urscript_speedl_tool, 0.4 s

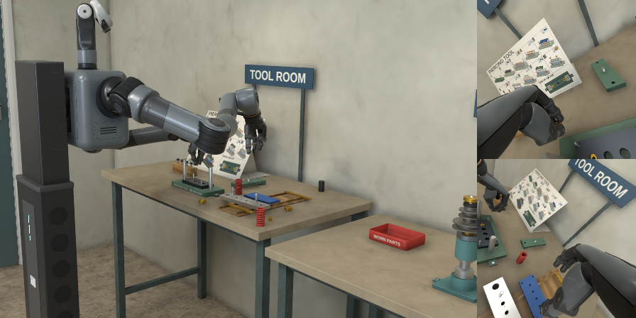R 59 376 2027, 1 100 0, 38 -1 93, 69, tips 17 4 124, 27 89 125, 6 89 125, -13 40 66. L -170 491 2316, 3 100 5, -56 6 -83, 4, tips 17 -36 123, 24 -55 125, 6 -57 124, -14 -43 56. Base. Camera 1393, 0 20 98, 100 -1 0

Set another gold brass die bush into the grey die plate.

speedl(in_tool([0.000, 0.000, 0.000, 0.00, 0.00, 0.00]), a=5) # right
rq_move(73) # right
set_thumb([0.000, 0.000, 0.000]) # right
set_index([0.000, 0.000, 0.000]) # right
set_middle([0.000, 0.000, 0.000]) # right
set_ring([0.000, 0.000, 0.000]) # right
speedl(in_tool([0.097, 0.138, 0.036, -0.02, 0.05, 0.60]), a=5) # left
rq_move(255) # left
set_thumb([0.000, 0.000, 0.000]) # left
set_index([0.000, 0.000, 0.000]) # left
set_middle([0.000, 0.000, 0.000]) # left
set_ring([0.000, 0.000, 0.000]) # left
set_base([0.000, 0.000, 0.000])
